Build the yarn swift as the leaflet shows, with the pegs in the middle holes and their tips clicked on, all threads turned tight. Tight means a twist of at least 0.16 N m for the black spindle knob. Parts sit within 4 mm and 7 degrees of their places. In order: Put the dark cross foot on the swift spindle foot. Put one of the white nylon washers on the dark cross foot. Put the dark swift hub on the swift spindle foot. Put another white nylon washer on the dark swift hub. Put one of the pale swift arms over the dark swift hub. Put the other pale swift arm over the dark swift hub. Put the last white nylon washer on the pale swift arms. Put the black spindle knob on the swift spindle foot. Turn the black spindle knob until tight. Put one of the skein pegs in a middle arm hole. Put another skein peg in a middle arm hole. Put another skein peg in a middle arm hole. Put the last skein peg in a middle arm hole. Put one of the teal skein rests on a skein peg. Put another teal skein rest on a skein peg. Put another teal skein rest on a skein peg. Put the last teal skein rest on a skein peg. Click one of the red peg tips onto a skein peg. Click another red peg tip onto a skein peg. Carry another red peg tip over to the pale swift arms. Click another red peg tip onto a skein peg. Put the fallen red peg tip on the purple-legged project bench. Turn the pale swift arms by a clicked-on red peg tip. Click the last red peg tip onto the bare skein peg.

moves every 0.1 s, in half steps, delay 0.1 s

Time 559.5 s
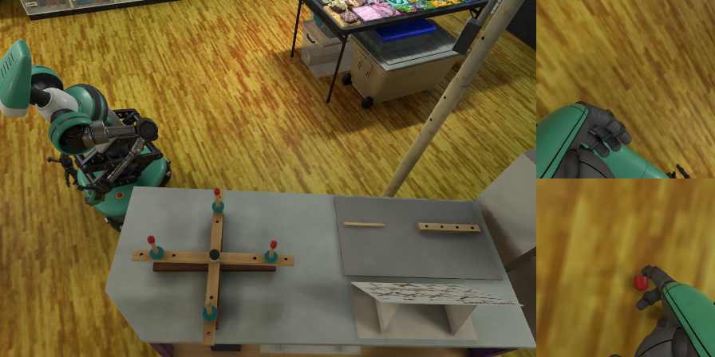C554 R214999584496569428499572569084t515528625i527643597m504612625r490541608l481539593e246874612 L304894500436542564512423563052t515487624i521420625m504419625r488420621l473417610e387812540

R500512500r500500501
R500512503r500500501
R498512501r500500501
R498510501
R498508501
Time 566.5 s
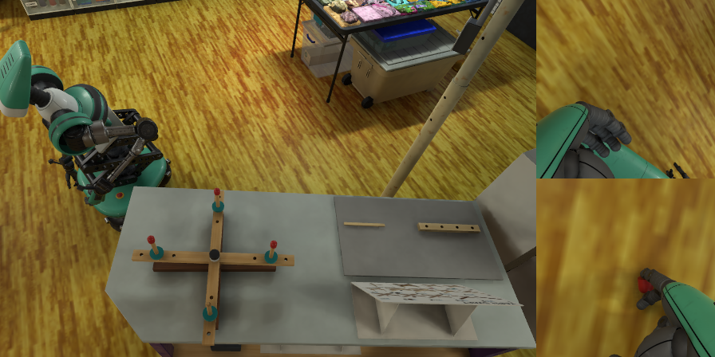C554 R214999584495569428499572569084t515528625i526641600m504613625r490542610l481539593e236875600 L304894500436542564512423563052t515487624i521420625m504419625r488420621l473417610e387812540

hold
Rm501502499
hold
hold
Rm501502500
R499498498i499498502e512500514
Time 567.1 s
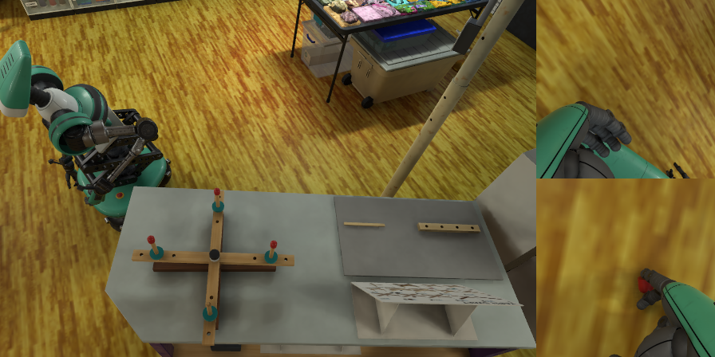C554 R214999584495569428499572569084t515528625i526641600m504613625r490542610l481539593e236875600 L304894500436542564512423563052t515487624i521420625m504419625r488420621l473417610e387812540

R499496498e518500521
R502496499e520500525
R502494499e517498522
R503494500500500500500m500501499e515498524
R500492500i499499501
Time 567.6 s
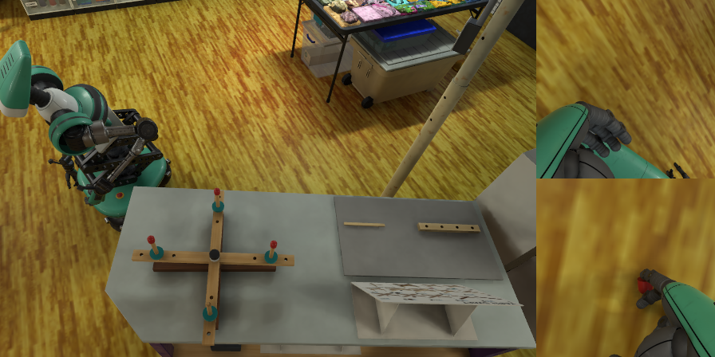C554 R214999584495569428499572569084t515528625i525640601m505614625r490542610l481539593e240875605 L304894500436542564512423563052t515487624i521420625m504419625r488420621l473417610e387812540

R501492502
R500492500
R500492500
R500494500
R500494500
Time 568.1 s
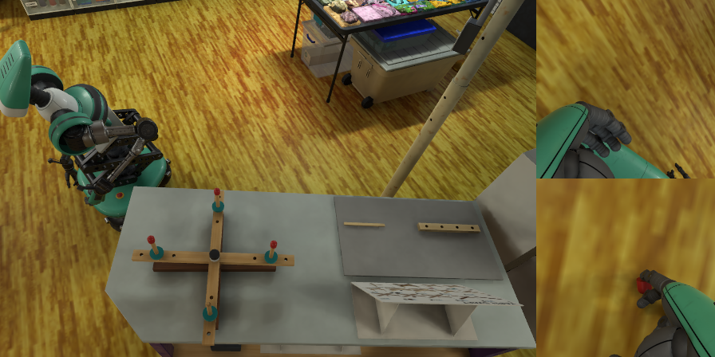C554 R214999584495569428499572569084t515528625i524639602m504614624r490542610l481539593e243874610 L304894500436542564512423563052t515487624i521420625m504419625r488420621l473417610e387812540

hold
hold
hold
hold
hold
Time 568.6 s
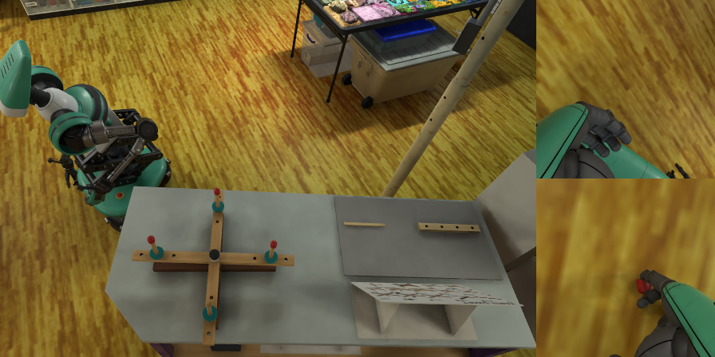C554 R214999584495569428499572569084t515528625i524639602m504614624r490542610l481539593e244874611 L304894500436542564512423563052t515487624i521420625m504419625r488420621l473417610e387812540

R500490500
R500478500
R500466500
R502462499
R502468499
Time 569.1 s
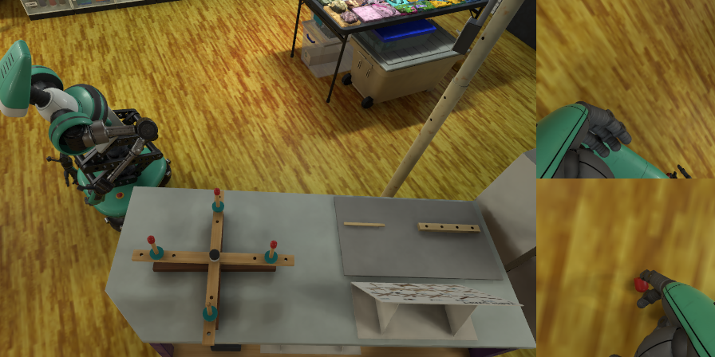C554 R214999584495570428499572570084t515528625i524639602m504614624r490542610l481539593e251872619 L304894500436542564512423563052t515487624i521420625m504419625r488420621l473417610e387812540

R500478500
R499488498
hold
hold
hold
hold
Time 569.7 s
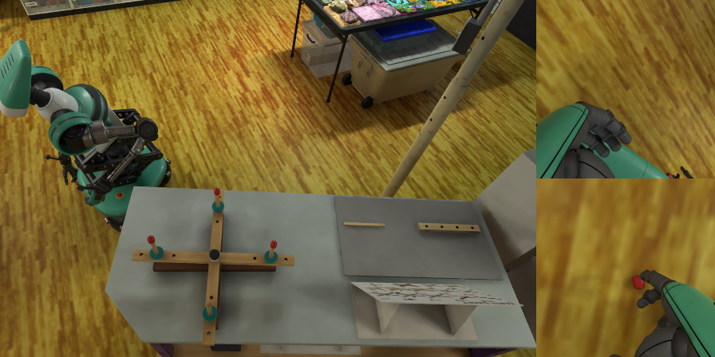C554 R214996584495569428499572569084t515528625i524639602m504614624r490542610l481539593e253871621 L304894500436542564512423563052t515487624i521420625m504419625r488420621l473417610e387812540

hold
Rt499492501i499499501m500501499r500501501
Rt497472501i498496503m500506496r499513507l497504505
Rt500451493i497494504m500511491r498543510l490524514
Rt500448485i498493504m500510490r498571502l486557511
Rt500461482i499494502m500510489r499572489l489574491
Rt506479486m500507492r500544487l498557482
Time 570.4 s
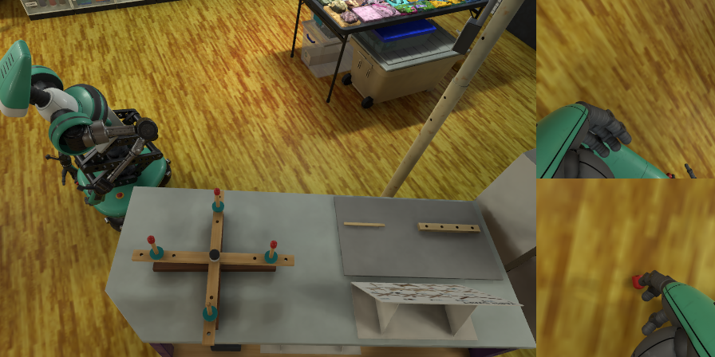C554 R214996584495569428499572569096t514472614i522631607m504625613r488608617l466591607e253871621 L304894500436542564512423563052t515487624i521420625m504419625r488420621l473417610e387812540

Rt501492492r500519491l503529482
Rr500509494l504510490
Rt498499499l502507492
hold
Rt501500500m500499502l497498502
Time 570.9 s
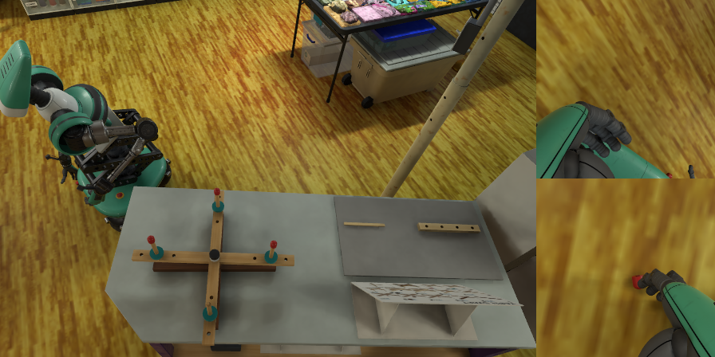C554 R214996584495569428499572569096t515464607i522629607m504630608r488631605l470624584e253871621 L304894500436542564512423563052t515487624i521420625m504419625r488420621l473417610e387812540

Rt502505505l497498502
Rt503510508m499497502
Rt503507506m499495502l497498502
Rt503507505m498496502l498496504
Rt502506504m499497502l498496504
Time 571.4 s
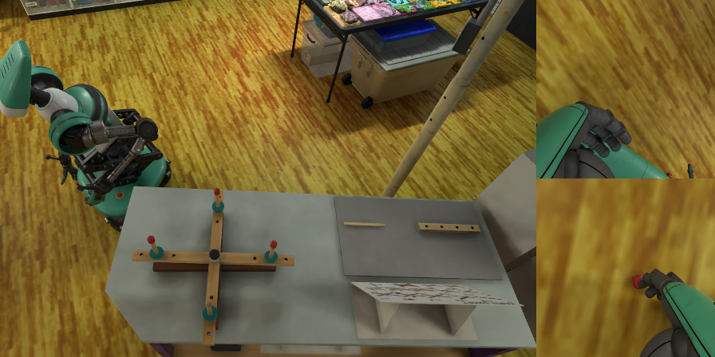C554 R214996584495569428499572569096t518472614i522629607m503626611r488631604l465621588e253871621 L304894500436542564512423563052t515487624i521420625m504419625r488420621l473417610e387812540

Rt502506504m499498502l498496504
Rt502505503m500498502l498496504
Rt501504503m500497502l498496504
Rt500503502m500497502l498496503
Rt499503502m500497502l498496503
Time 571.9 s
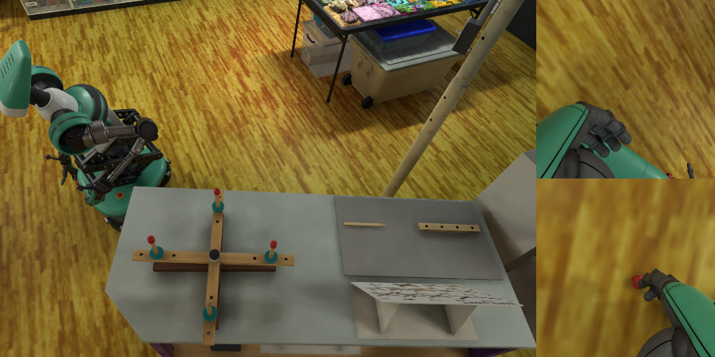C554 R214996584495569428499572569096t521480620i522629607m502622614r488631604l462614595e253871621 L304894500436542564512423563052t515487624i521420625m504419625r488420621l473417610e387812540

Rt495504502m500497502l498495503
Rt495504502m500497502l499495503
Rt493505501m500496502l500496503
Rt496504501m500496502l501496503 B505500500
Rm500496502l501496502 B514502500
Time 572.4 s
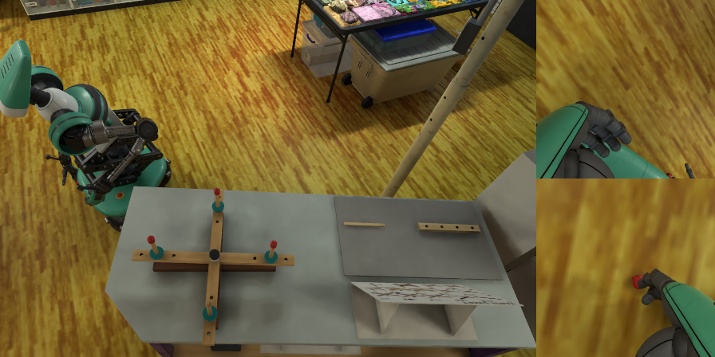C554 R214996584495569428499572569096t513486622i522629607m503617617r488631604l461607599e253871621 L303894500435542564512423563052t515487624i521420625m504419625r488420621l473417610e386812539

Rt499500500m500496502l501496502 B522503500
Rm500496502l501496502 B523504500
Rt499500500m500496502l501496502 B515502500
Rt500501500m500496501l502496502
Rm500496501l502496502
